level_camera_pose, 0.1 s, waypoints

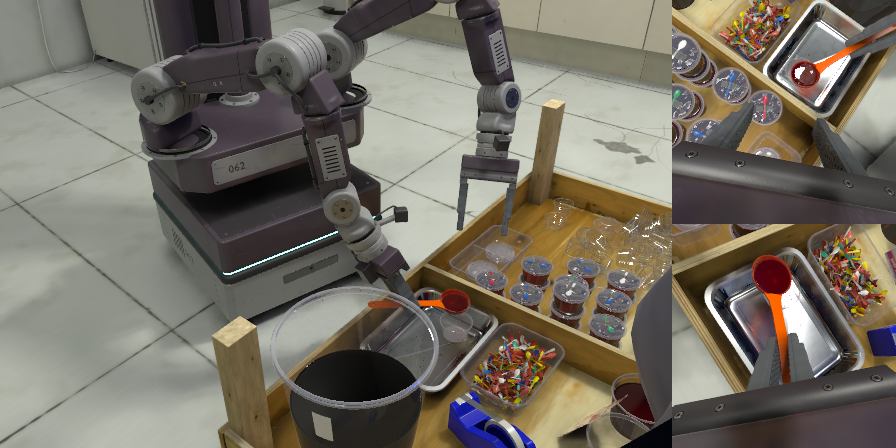R 116 782 908, 48 87 -5, 46 -30 -84, 13. L 276 700 1046, -13 89 -43, -96 0 29, 77. Camera 903, -2 55 84, 100 3 0
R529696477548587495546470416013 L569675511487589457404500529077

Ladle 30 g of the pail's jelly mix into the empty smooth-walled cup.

R529696478547588497540476411000
